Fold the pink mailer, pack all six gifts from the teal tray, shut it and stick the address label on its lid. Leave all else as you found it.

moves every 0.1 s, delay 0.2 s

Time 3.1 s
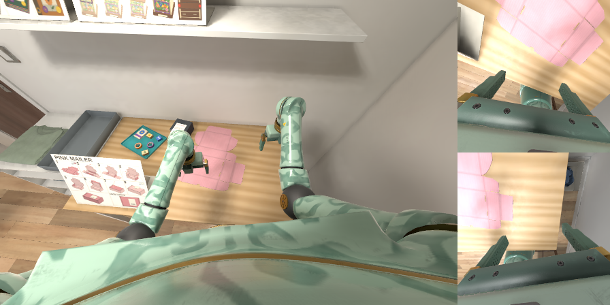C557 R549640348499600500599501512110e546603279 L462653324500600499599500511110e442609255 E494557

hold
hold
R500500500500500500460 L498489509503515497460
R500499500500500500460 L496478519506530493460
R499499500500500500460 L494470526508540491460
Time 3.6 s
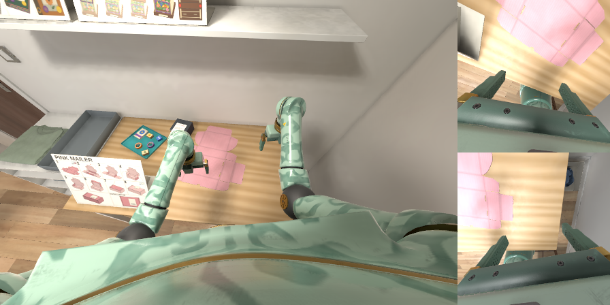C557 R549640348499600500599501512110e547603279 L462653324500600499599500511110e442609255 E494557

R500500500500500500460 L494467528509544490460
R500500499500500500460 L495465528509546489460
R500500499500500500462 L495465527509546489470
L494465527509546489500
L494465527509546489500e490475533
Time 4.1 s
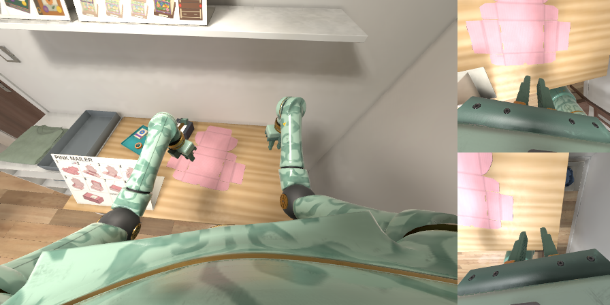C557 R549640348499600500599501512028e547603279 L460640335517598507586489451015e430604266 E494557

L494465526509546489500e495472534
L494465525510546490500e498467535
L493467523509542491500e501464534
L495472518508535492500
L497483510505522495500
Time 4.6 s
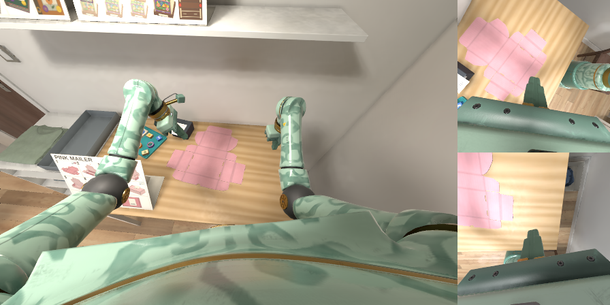C557 R549640348499600500599501512000e547603279 L457620351541591496509492401000e425589283 E494557

hold
hold
hold
L500500500
hold
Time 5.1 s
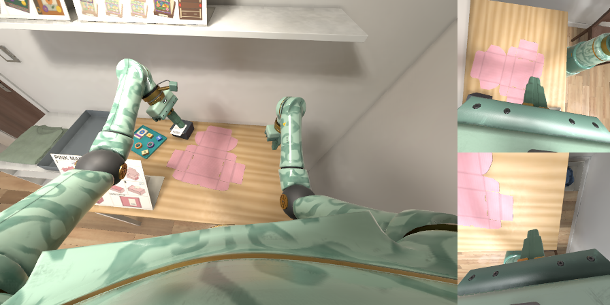C557 R549640348499600500599501512000e547603279 L455613356545588488474500403000e426580292 E494557

hold
R498499500500498500500
R495498501500495500500
R491497502501491500500
R488497503501487501500
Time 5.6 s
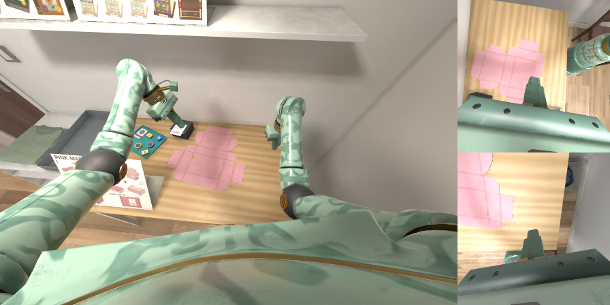C557 R549640348499600500599501513000e547603279 L455613356545588488475500403000e426580292 E494557

R484497504501483501500
R480496505501479501500
R476495505502475501500e499497503
R473495504502472501500e500497504
R471495503502468500500e498497504
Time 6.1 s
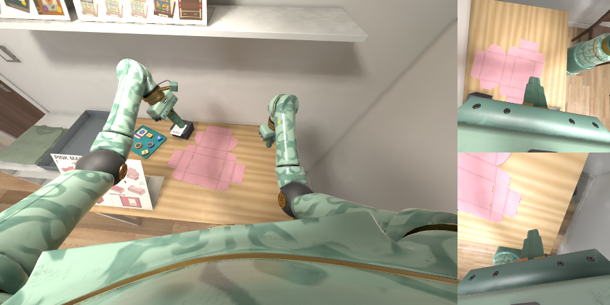C557 R542638350498600501592501538000e545602280 L455613356545588488475500403000e426580292 E494557

R467494503502465500500e496496505
R465494502502462500500e496496505
R463494500502458500500e495495505
R461495497502455500500e495495505
R460496495503452499500e495495505
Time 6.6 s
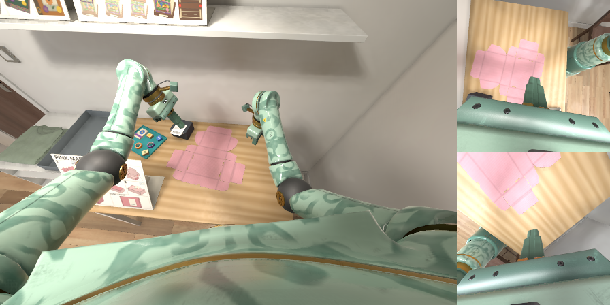C557 R526635352497600503554499584000e544600283 L455613356545588488475500403000e426580292 E494557

R461497493503450498500e496495506
R464499492503447496500e496495506
R470503493504444491500e498495506
R482508498507441484500e501497506
R503512511513441473500e509500504
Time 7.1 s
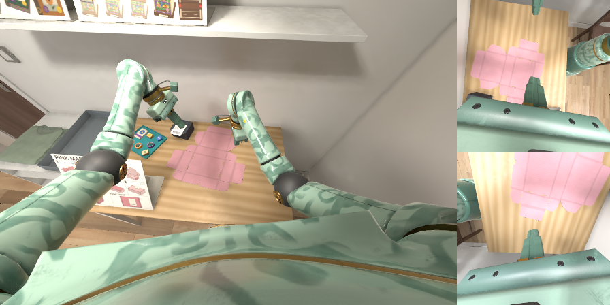C557 R506634350497600505469495595000e542598286 L455613356545588488475500403000e426580292 E494557

R530511531522447460500e520505501
R551499549534455449500e532509496
R553479554544460446500e541512491
R534459544548460448500e547512488
R503452523548457452500e548510486
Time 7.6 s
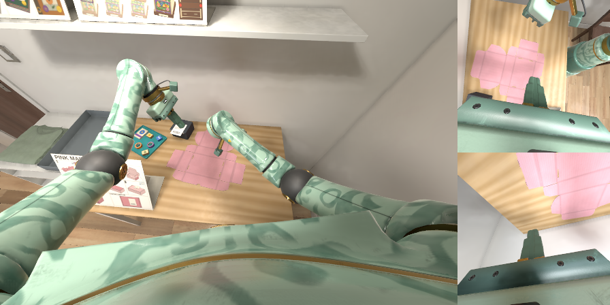C557 R513638361535581547407523528000e549598287 L455613356545588488475500403000e426580292 E494557

R471456500543453456500e545506487
R444469478535450460500e539501490
R428483463527449464500e531497496
R421494455520451468500e522493503
R421498454514455472500e512490511
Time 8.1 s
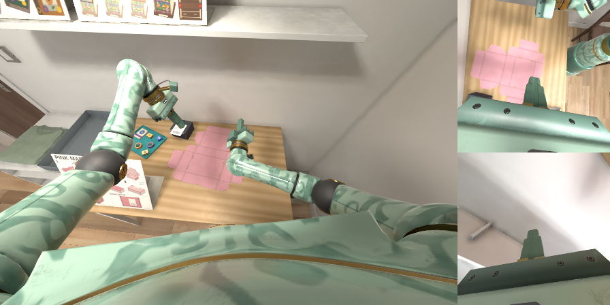C557 R509618369500494600442581505000e571602282 L455613356545588488475500403000e426580292 E494557

R424498456511458475500e503487518
R429495459509461477500e497484523
R435492462507464478500e491482526
R441490461507465478500e488479528
R450491460507466478500e486477529
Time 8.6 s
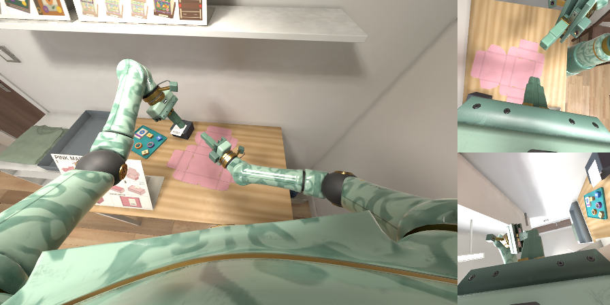C557 R470617347425490566488599501000e575597287 L455613356545588488475500403000e426580292 E494557

R460494459507468478500e485475528
R470497459508469477500e484474526
R481500460509471477500e485473524
R491502463510472477500e485473522
R500504467511473476500e485473520
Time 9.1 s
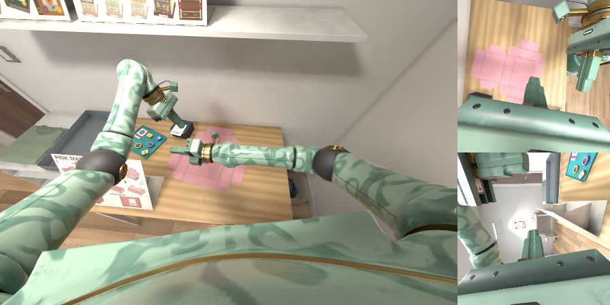C557 R446615326403521514523596518000e567586301 L455613356545588488475500403000e426580291 E494557

R507506471512475476500e485473518
R513506478512477476500e486473516
R518505483512478477500e487474514
R522504489512480477500e486474513
R524503494513482478500e487474511
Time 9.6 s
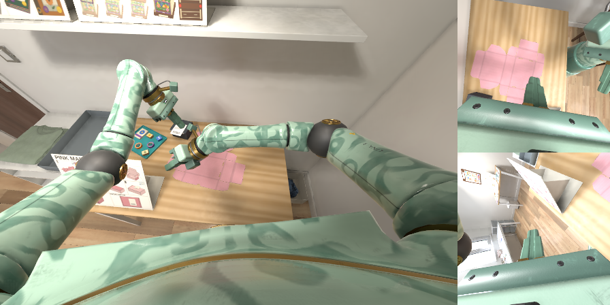C557 R446618312419556483543576549000e560573310 L455613356545588488475500403000e426580291 E494557

R526501499513483479500e487475509
R526499502512484480500e488478507
R525496505512486482500e489477507
R524495508511487483500e490478506
R523493510511489484500e491481504
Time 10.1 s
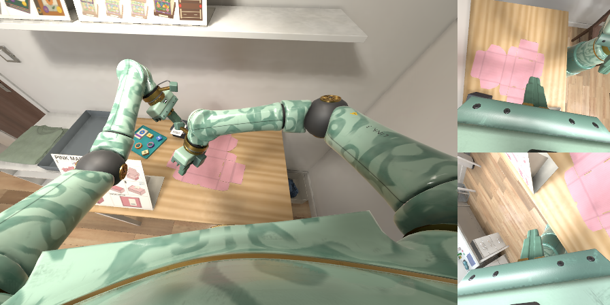C557 R459621308455586478544543578000e555561316 L455613356545588488475500403000e426580292 E494557

R520492510510490486500e491484503
R518492510509491487500e492486502
R516492509508493489500e493487502
R513492508507494491500e494487502
R510493507505495493500e495491501
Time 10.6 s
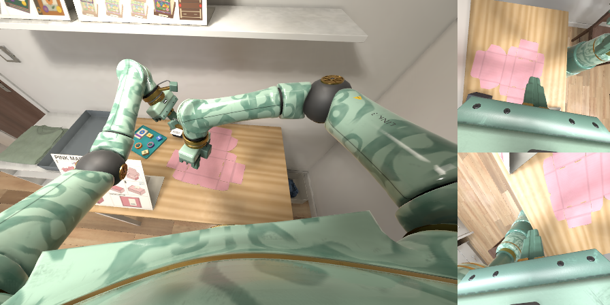C557 R472618314487599491533513594000e551551318 L455613356545588488475500403000e426580292 E494557

R507494505504496494500e496494500
R505495504503498496500
R503498502502499498500
R501499500
hold
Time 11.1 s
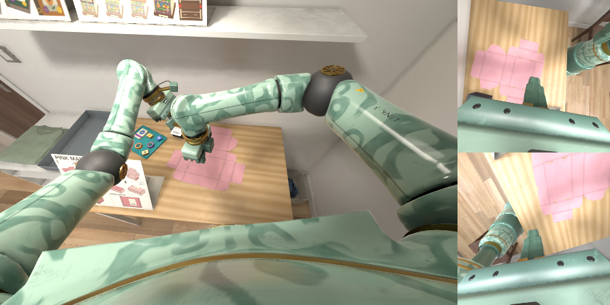C557 R477615317499600499525501597000e549547318 L455613356545588488475500403000e426580291 E494557

hold
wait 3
R500502500e499502500 L500502500e497502500
R500506500e499504501 L500506500e494505500
R500510499e499507501 L500510499e492509500
R500514499e499511501 L500513500e492513500
